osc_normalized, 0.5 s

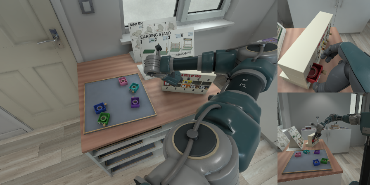R 302 -577 956, 27 -42 -87, -84 -54 0, 59, tips 15 10 124, 24 84 126, 6 83 125, -10 40 66, -22 39 59. Base. Head -50 48. Camera 102 -66 1421, 43 -51 -74, -77 -64 0

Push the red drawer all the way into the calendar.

[0.039, -0.058, -0.177, 0.000, 0.000, 0.000, 0.04, 0.001, 0.046, 0.003, 0.000, -0.051, -0.001, 0.000, -0.051, 0.000, 0.000, 0.000, 0.000, 0.000, 0.000, 0.000, 0.000, 0.000, 0.000, 0.000, 0.000]
